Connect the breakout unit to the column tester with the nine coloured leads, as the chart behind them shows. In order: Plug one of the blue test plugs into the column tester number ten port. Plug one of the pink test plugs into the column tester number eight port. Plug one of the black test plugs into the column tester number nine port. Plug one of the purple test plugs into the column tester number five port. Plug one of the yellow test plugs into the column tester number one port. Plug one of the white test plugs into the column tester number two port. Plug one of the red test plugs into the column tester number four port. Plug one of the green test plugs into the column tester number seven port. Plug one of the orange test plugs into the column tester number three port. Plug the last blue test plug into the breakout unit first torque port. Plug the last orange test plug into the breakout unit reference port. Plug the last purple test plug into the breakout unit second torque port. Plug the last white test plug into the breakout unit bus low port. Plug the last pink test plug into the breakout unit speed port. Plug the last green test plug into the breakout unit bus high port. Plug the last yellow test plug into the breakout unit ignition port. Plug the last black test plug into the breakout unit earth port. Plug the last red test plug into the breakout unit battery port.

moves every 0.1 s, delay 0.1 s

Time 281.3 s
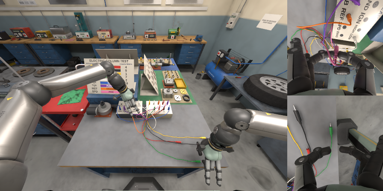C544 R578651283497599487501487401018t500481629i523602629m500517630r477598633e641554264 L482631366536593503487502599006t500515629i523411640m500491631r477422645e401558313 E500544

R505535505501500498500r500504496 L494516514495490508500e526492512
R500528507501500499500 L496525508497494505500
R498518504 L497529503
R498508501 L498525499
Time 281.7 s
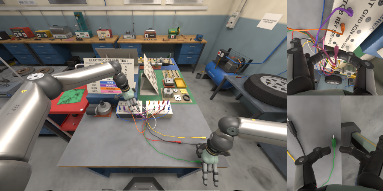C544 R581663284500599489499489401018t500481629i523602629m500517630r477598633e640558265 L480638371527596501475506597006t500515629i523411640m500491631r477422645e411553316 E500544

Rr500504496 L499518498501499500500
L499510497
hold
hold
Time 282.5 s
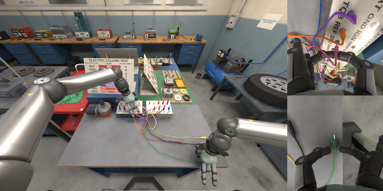C544 R581665285500599489499489401018t500481629i523602629m500517630r477597634e640558266 L480645371526596501474506596006t500515629i523411640m500491631r477422645e412558317 E500544

Rr500504497
hold
hold
Rr500504496
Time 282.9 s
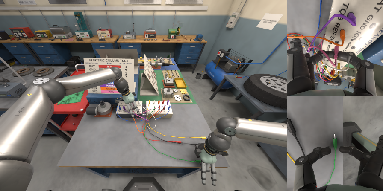C544 R580665285500599489499489401018t500481629i523602629m500517630r477599632e640558267 L479645371526596502474506596006t500515629i523411640m500491631r477422645e411558317 E500544

R501500499 L499500499
R503502498500501500500r500504497 L499502499
R504502497r500503498 L499502499
R505502497500502499500r500503497 L499502499
R504502498 L500502499499500499500
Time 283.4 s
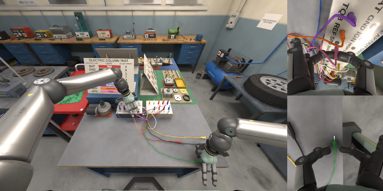C544 R581665285500599489498489401018t500481629i523602629m500517630r477601631e640559265 L479646371526596501474506596006t500515629i523411640m500491631r477422645e411558317 E500544

R502503498r500502498 L499502499
R500504499 L499501499
R499505499 L499501499
R499505499 L499502499
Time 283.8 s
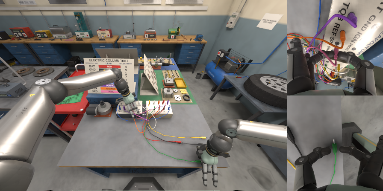C544 R583667284500599489497489401018t500481629i523602629m500517630r477601631e640559265 L479647371527596500474507596006t500515629i523411640m500491631r477422645e412559317 E500544

R500505499 L499502499
R499505499 L499502499
R499505499 L499502499
R499505499 L499503499
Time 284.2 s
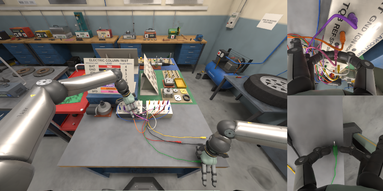C544 R583670284500599489497489401018t500481629i523602629m500517630r477601631e640560266 L479648371527596501474507596006t500515629i523411640m500491631r477422645e412560317 E500544

R499504499 L499504499
L499506499
L499507498
L499507499
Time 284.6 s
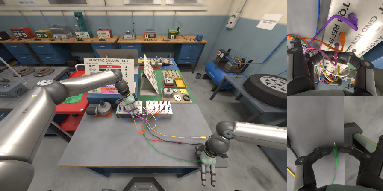C544 R583671285500599490497490401018t500482628i523602629m500517630r477601631e640561266 L479649371527596501474507596006t500515629i523411640m500491631r477422645e412560317 E500544

L499509498
Rt500499502 L499510498
L498511498
R499499500500500500500t500498502 L499500499500500500500
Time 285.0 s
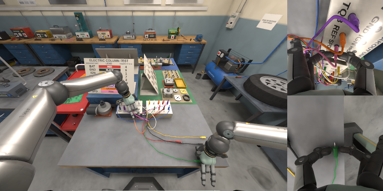C544 R583671285500599490497490401018t500482628i523602629m500517630r477601631e640561267 L480650372527596501474506596006t500514628i523411640m500491630r477422645e413561318 E500544

hold
Rt500498502
hold
Rt500498502
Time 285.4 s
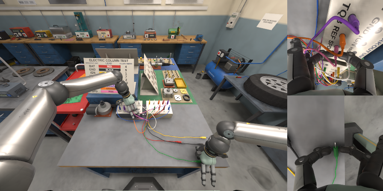C544 R583671285500599490497490401018t500482628i523602629m500517630r477601631e640560266 L479651371527596501474506596006t500514629i523411640m500491631r477422645e412561317 E500544

hold
Rt500498502 L499498499
L499502498
L499507498
Rt500497502 L499510498
L499512498
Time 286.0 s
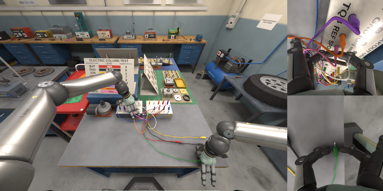C544 R583671285500600490497490401018t500481629i523602629m500517630r477601630e640561266 L480651372528596502474506596006t500514628i523411640m500491631r477422645e412562317 E500544

R499501500 L499507499499500501500
L499501498
L499499498
Rt500498502
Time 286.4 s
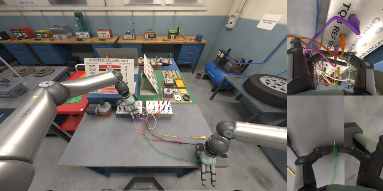C544 R583671285500599490497490401018t500482629i523602629m500517630r477601630e640561266 L479651371527596501474506596006t500514628i523411640m500491631r477422645e413562317 E500544

hold
hold
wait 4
Rt500502500m500497500r500501499 L499500498500501500500t500483489i500499499m500526479r500498499
R499501499500501500500t500504500m500496500 Lt500492495i500494496m500513490r500488493
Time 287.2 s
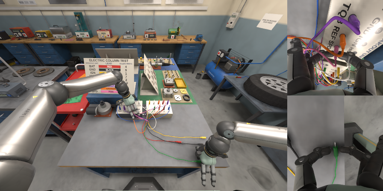C544 R583671285500600490497490401018t500482629i523602629m500517630r477601630e640560266 L479651371527596501474506596006t500514629i523411640m500491631r477422645e412562317 E500544

Rt500504500m500495500 Lt500503500i500490492m500496498r500480488
R499500498t500504500m500495500r500502498 Lt500507501i500489491m500490499r500484490
Rm500495500 L499499498t500507501m500489500r500487491
Rt500500501m500498500 L501497498t500506501i500494495r500491493
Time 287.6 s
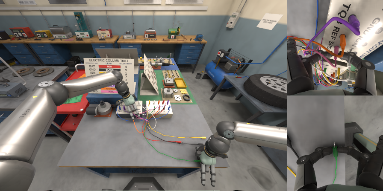C544 R583671285500600490496490401009t500486628i523602629m500512630r477600631e640561266 L479651371527596501475506597015t500518629i523402633m500486630r477405635e412562317 E500544

Rt500504497i500498502m500491494r500501499 L507495501t500502500m500497501
R499499499t500511493i500494505m500481487r500498501 L512493502r500498498
R500492499499500501500t500516488m500475480r500495504 L512484499501502499500
R500482499498499502500t500515490i500494505m500477483r500494505 L509473493502504497500
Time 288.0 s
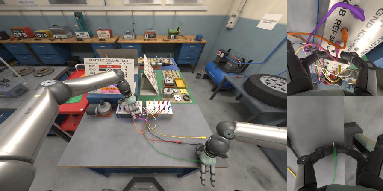C544 R583671285500600490496490401005t500487628i523601631m500509629r477598633e640561266 L482650371527596501475506597023t500521629i523397629m500480631r477398629e415561318 E500544

R498467500497498503500t500516490i500494505m500475482r500495503 L505461486504507494500
R493455502496498505500i500493505r500497502 L502455480505509492500
R482454508493497508500i500493505r500498502 L500461475506512491500
R470461516491496510500i500493504r500494503 L500472473507514490500
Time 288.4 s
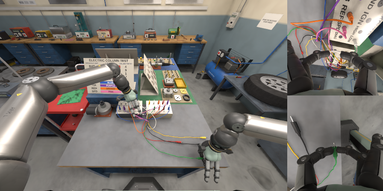C544 R581656286493599485500485401004t500488627i523592638m500509630r477591639e642557261 L486633365536593503487501599023t500521629i523397629m500480631r477398629e407556315 E500544

R460474524490495511500i500493504m500475481r500497502e484488543 L499483475507515489500
R454483528490495511500 L499486476507515488500
R451487528490495511500i500494503r500504497 L498487475506515488500
R451489525490496512500 L498486474507514488500
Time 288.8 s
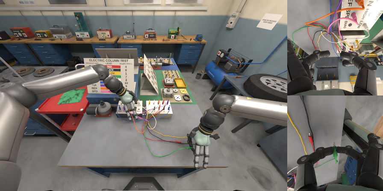C544 R566646295481594472509473404004t500488627i523585642m500509630r477585643e636552276 L486626356549587504506492600023t500521629i523397629m500480631r477398629e392556308 E500544

R451489525490496512500i500496502 L499485472507515488500e476504481
R451489526491496512500i500496502 L499485473507515489500e479501481
R452489527491496512500 L499486474507515489500
R452489527491496512500 L499487475507515488500
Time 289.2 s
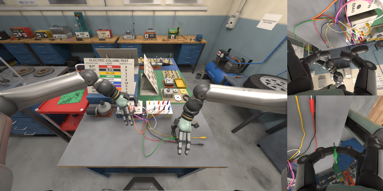C544 R545641306468584457520462410004t500488628i523580644m500509630r477584643e623553294 L487620345563577500525480595023t500521629i523397629m500480631r477398629e382558299 E500544

R451488528491495512500 L500486475507515488500
R450489527491496512500e452502534 L499487474507514489500
R451489526491496512500e448503531 L499486474507514489500
R453490525491496511500e443505529 L500488476507514489500
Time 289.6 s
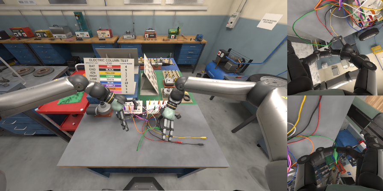C544 R521636319457569442535453419004t500488628i523578645m500509630r477584643e605555309 L487613333576565492541462583023t500521629i523397629m500480631r477398629e375559290 E500544

R453490525491496511500e435505526 L503494481506513490500
R457490524492497511500e435501520 L506503489505510492500
R469493518494498508500e446498513 L510516499503506495500
R481496511497498505500 L514527507
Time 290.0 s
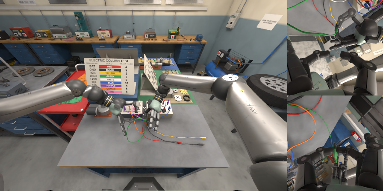C544 R504632329451555432546450427004t500488628i523578645m500509630r477584643e579556320 L488612327581556484548451572023t500521629i523397629m500480631r477398629e372561287 E500544

R492497504499500503500 L514530511
L514528512500500500500
L511523509
R502499498500500500500 L508515506
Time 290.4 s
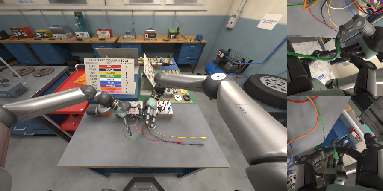C544 R498631332450550430550450429004t500488628i523578645m500509630r477584643e570556321 L494625331582555482549449571023t500521629i523397629m500480631r477398629e378567293 E500544

L503508502
hold
L500499499
hold
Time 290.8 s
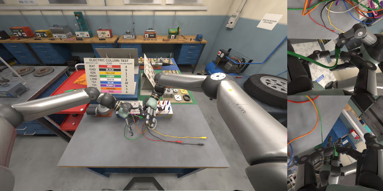C544 R498631332450550429550450429004t500488628i523578645m500509630r477584643e570556321 L495628333582555482549449571023t500521629i523397629m500480631r477398629e381569295 E500544

hold
hold
R502500497
R503500496 L502499500
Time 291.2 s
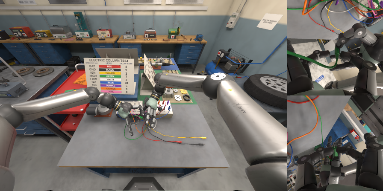C544 R498631332450550429550450429004t500488628i523578645m500509630r477584643e570556321 L495628333582555482549449571023t500521629i523397629m500480631r477398629e380569295 E500544

hold
L502499499
hold
hold
hold
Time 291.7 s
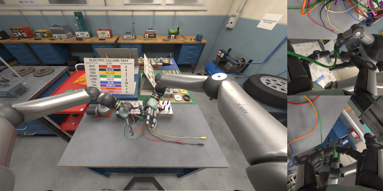C544 R499631332450550429550450429004t500488628i523578645m500509630r477584643e571556321 L496628333582555482549449571023t500521629i523397629m500480631r477398629e381569295 E500544

L502500498t500496500m500504500
L503500498t500495500m500505500
L503500499t500495500m500505500
Lt500496500m500505500
Lt500497500m500505500
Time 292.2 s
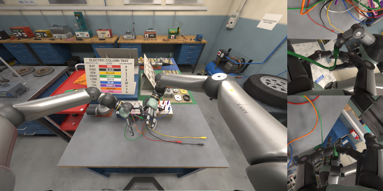C544 R499631332450550429550450429004t500488628i523578645m500509630r477584643e571556321 L496628333582555482549449571015t500517629i523397629m500485631r477398629e381569295 E500544

Lt500497500m500505500
Lt500502500m500505500
Lt500497498i500501501m500506497r500501501
Lt500489494i500505504m500517489r500505504
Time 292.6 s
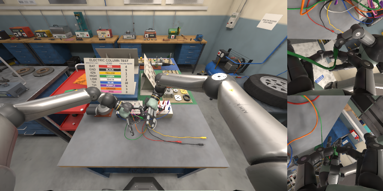C544 R499631332450550429550450429004t500488628i523578645m500509630r477584643e571556321 L496628333582555482549449571009t500516630i523397629m500489632r477398629e381569295 E500544

Lt500483489i500506505m500525480r500506505
Lt500482488i500506505m500527479r500506505
R501500498 Li500506505r500506505
Lt500482488i500506505r500506505
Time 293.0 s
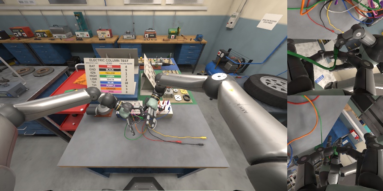C544 R499631332450550429550450429004t500488628i523578645m500509630r477584643e571556321 L496628333582555482549449571006t500514628i523403633m500490631r477403634e381569296 E500544

Li500507505m500528478r500507505
Li500506504r500506504
hold
Li500504502r500504502
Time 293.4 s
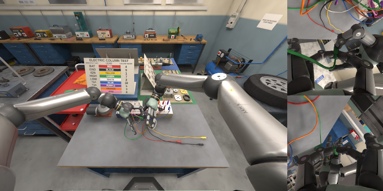C544 R499631332450550429550450429004t500488628i523578645m500509630r477584643e571556321 L496628333582555482549449571006t500514629i523409639m500490631r477409639e381569296 E500544

Li500504502r500504502
Li500492494r500493495
Li500485489r500485489
Li500485489r500485489
Li500490492r500489491
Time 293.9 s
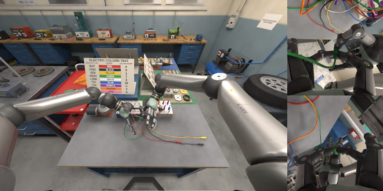C544 R499631332450550429550450429004t500488628i523578645m500509630r477584643e571556321 L496628333582555482549449571006t500514629i523404634m500490631r477404635e381569296 E500544

hold
hold
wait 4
Rt500508495m500486491r500503499
Rt500499500m500499500r500501500
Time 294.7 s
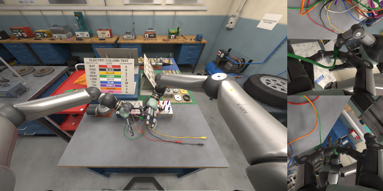C544 R499631332450550429550450429004t500488628i523578645m500509630r477584643e571556321 L496628333582555482549449571006t500514629i523397629m500490631r477397628e381569296 E500544

R500499498499500499500m500500501
Rm500501500r500498501
R500500498500500500500t500499500
R502500498i500502499m500501500r500499500
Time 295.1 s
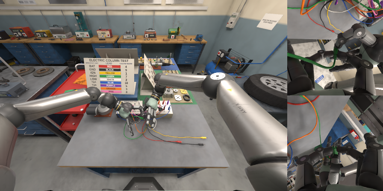C544 R499631332450550429549449430007t500486628i523578645m500511630r477584643e570555321 L496628333582555482549449571006t500513629i523397629m500490631r477397628e381569295 E500544

R508502501t500495500i500506497m500505500r500505497
R516504504t500494501i500514492m500506500r500512492
R530506505502501498500i500516490r500513491 L500499502499498501500
R543507504504502495500t500498501i500513491m500502500r500513490 L498499506498496503500
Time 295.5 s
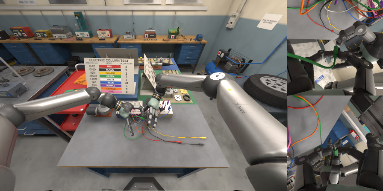C544 R502632333450550429550449430015t500483628i523584642m500515630r477588641e570555322 L496628333582555482549449571006t500513629i523397629m500490631r477397628e381569296 E500544

R552507497507503492500i500511492r500509493 L496499513496492506500
R555506490510504490500t500501500i500508494r500506495 L495500520495489509500
R555505486511504489500t500501500r500503497 L495500523494487511500
R555505485511504487500i500502498 L494499524493486511500
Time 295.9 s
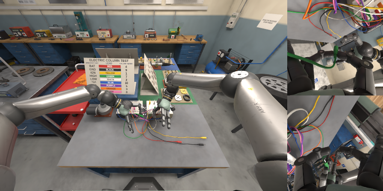C544 R523636333453562437541451423019t500481629i523600631m500517630r477601631e588551317 L494628339579560488545457578006t500513629i523397629m500490631r477397628e382568296 E500544

R553505486510504487500i500501499 L493499525493486511500
R554505486510504487500r500501499 L491500526493485511500
R554506486510504488500 L492500526493485511500
R554506486511504488500 L493500525493486511500
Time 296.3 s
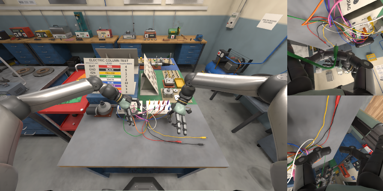C544 R546639328463578451527458413018t500481629i523602630m500517630r477602629e610547305 L491629351570572497532472591006t500513629i523397629m500490631r477397628e386564301 E500544

R553505486510504487500 L493499525493486511500
R554505485510504487500 L492500526493486511500e523485518
R553506486510504487500 L492500526494486511500
R552506487510504487500 L492499526494486512500
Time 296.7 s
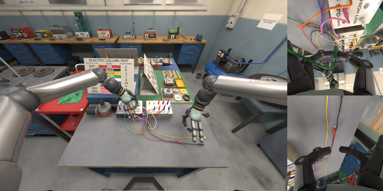C544 R570642322475591466514469406018t500481629i523602629m500517630r477602629e625545290 L487629362557582502515487598006t500513629i523397629m500490631r477397628e393560307 E500544

R552507487510504487500 L492500525493485512500
R551509488510504488500e520502466 L493500526493485511500
R546517491510504489500e515505472 L492500527493486511500
R537525496508503491500 L492502526493486511500
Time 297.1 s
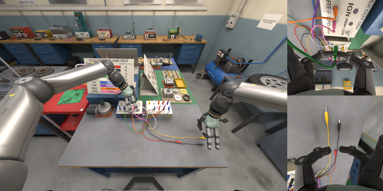C544 R593646318491598481504481402018t500481629i523602629m500517630r477602629e636545275 L483630374542591504495498600006t500513629i523397629m500490631r477397628e405554314 E500544

R522534501505501494500 L493508523495488510500
R509538507502501497500 L494517518496490508500
R501530508e492514517 L495524511497494505500
R498519505e496513511 L497529504499497502500
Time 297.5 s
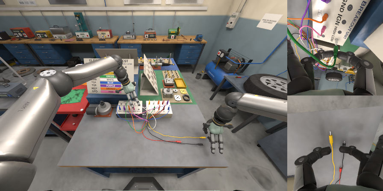C544 R604658318499599489500489401018t500481629i523602629m500517630r477602629e637550273 L480633384530595502478504598006t500513629i523397629m500490631r477397628e422552320 E500544

R498508501e498506506 L498525499
L498518497
L499509497
R499499499
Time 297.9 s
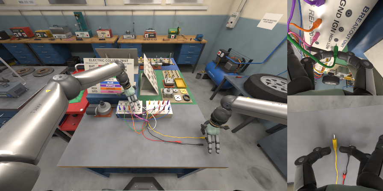C544 R604665319500599489499489401018t500481629i523602629m500517630r477602629e636553274 L479643385527596501474506596006t500513629i523397629m500490631r477397628e425557320 E500544

hold
hold
L499499499
hold
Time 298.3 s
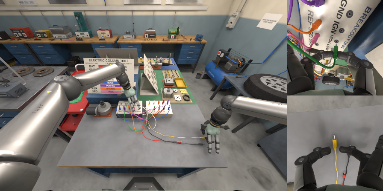C544 R604665320500599489499489401018t500481629i523602629m500517630r477602629e636553274 L479645386527596502474506596006t500513629i523397629m500490631r477397628e426558320 E500544

R498498498
R497498499
R497498500
hold
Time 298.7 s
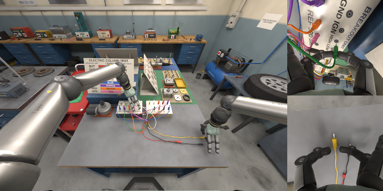C544 R604665320500599489499489401018t500481629i523602629m500517630r477602629e636553275 L480645386527596502474505596006t500513629i523397629m500490631r477397628e426558321 E500544

hold
hold
R500499498 L499500498
R503500498 L498501498
R504501498 L498502498
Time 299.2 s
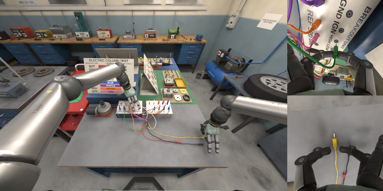C544 R604665320500599489499489401018t500481629i523602629m500517630r477602629e636553275 L480645386527596502474506596006t500513629i523397629m500490631r477397628e426558321 E500544

R505501498 L498502498
R504500498501501500500 L499502497
R503501498 L499502497
R502503498 L499502498
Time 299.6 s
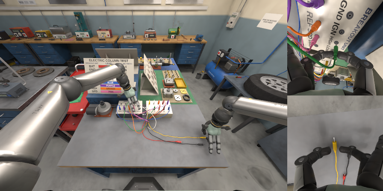C544 R606666319499599490498490401018t500481629i523602629m500517630r477602629e637553273 L479646385527596502474506596006t500513629i523397629m500490631r477397628e425558320 E500544

R501504498 L498502498
R499504498 L499502498
R499505499 L499501499
R500505499 L499501499
